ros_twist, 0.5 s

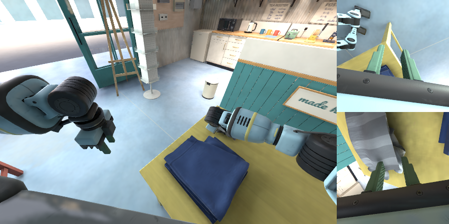R 646 -212 845, 47 -36 -81, -64 50 -59, 34. L 349 250 1011, 0 0 -100, 98 17 0, 34. Base. Head 9 43. Camera 172 12 1366, 72 11 -68, 15 -99 0

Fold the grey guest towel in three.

right_twist: {linear: {x: 0.000, y: 0.000, z: 0.000}, angular: {x: 0.00, y: 0.00, z: 0.02}}
right_gripper: {position: 0.014}
left_twist: {linear: {x: 0.000, y: 0.000, z: 0.000}, angular: {x: 0.00, y: 0.00, z: 0.00}}
left_gripper: {position: 0.034}
cmd_vel: {linear: {x: 0.000, y: 0.000}, angular: {z: 0.000}}
head: {pan: 0.00, tilt: 0.00}
